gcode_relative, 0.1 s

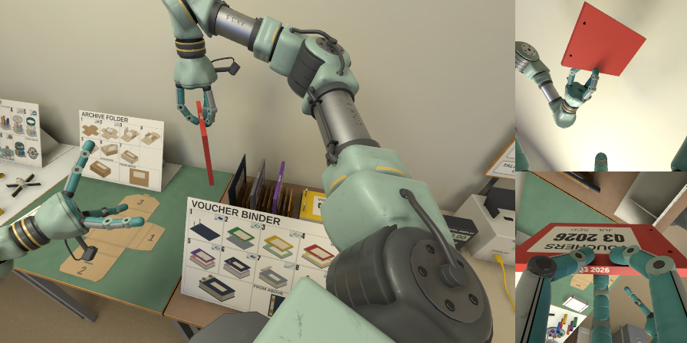R 540 -378 444, 1 0 -100, -45 89 0, 18, tips 0 -17 148, 16 10 147, -13 8 146. L 542 -147 363, -8 -100 0, 50 -4 -87, 142, tips 0 109 127, 95 -55 129, -96 -55 129. Base. Head -49 40. Camera 84 -66 724, 50 -57 -65, -75 -66 0

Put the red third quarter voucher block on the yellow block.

T1 G91 G1 X1.7 Y27.3 Z1.8 A-0.1 B0.0 C5.0 S3.4
